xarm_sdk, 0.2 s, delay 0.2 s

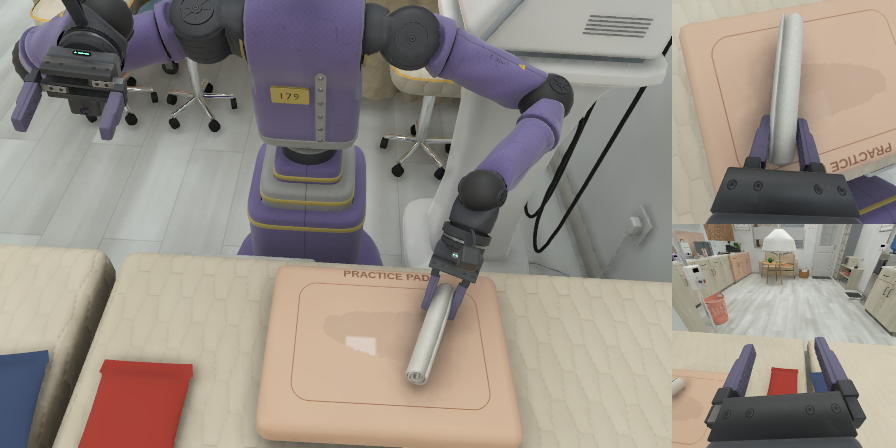R 442 -212 1002, 99 9 -7, 10 -98 14, 68. L 433 223 688, 61 -25 -75, -37 -93 0, 28. Camera 839 57 1337, -65 1 -76, -4 100 4
right.set_servo_cartesian([441.9, -212.0, 1002.3, 116.5, -80.8, 68.9])
right.set_gripper_position(850)
left.set_servo_cartesian([433.4, 222.9, 688.0, 179.8, -41.5, -21.5])
left.set_gripper_position(348)

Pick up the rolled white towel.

right.set_servo_cartesian([442.0, -212.2, 1002.2, 116.1, -80.7, 69.3])
left.set_servo_cartesian([433.3, 232.3, 684.6, 180.2, -40.9, -21.5])
left.set_gripper_position(224)
